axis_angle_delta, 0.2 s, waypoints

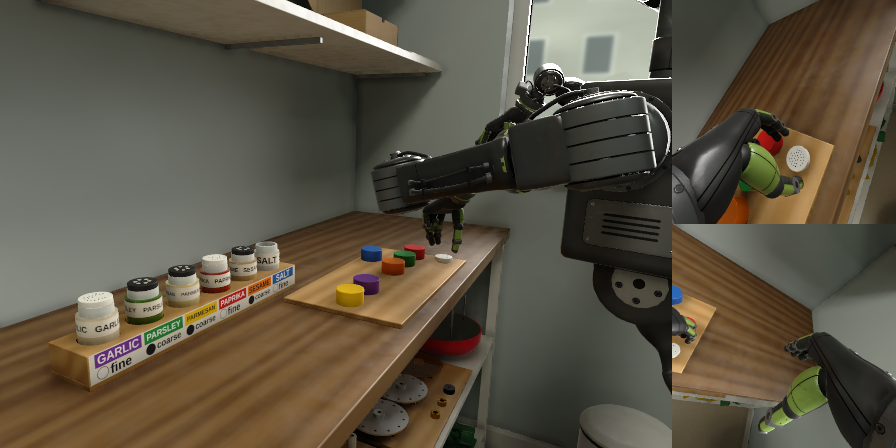R 453 -369 255, 0 -1 -100, 100 0 0, 96, tips 15 -12 123, 21 106 124, 4 106 125, -13 107 122, -28 104 102. L 468 -163 57, 0 0 -100, -94 35 0, 62, tips 15 -8 124, 24 -85 125, 6 -85 126, -10 -40 66, -22 -39 60. Base. Camera -132 811 333, 69 -69 -21, -70 -71 2

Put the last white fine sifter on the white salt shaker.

right rotation: -0.93 -0.33 0.14 0.1
left position: 0.0 0.1 -0.5; gripper: 5.6; thumb: 0.0 -0.5 0.0; index: -0.1 0.5 0.0; middle: 0.0 0.5 0.0; little: 0.0 0.0 -0.1
base: 0.0 0.0 0.0
